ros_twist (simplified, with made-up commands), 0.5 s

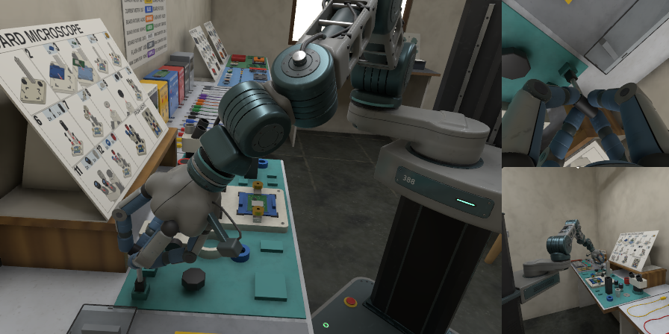R 689 -185 872, 41 -40 -82, 58 -57 58, 25, tips 0 -23 156, 17 0 157, 0 21 156, -15 0 157. Base. Camera 868 204 1215, -64 -63 -43, -72 69 7

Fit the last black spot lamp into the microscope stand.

twist: {linear: {x: -0.028, y: -0.001, z: 0.063}, angular: {x: 0.00, y: 0.00, z: 0.00}}
gripper: {position: 0.010}
thumb: {thumb_x: 0.000, thumb_y: 0.000, thumb_z: 0.000}
index: {index_x: 0.000, index_y: 0.000, index_z: 0.000}
middle: {middle_x: 0.000, middle_y: 0.000, middle_z: 0.000}
ring: {ring_x: 0.000, ring_y: 0.000, ring_z: 0.000}
cmd_vel: {linear: {x: 0.000, y: 0.000}, angular: {z: 0.000}}
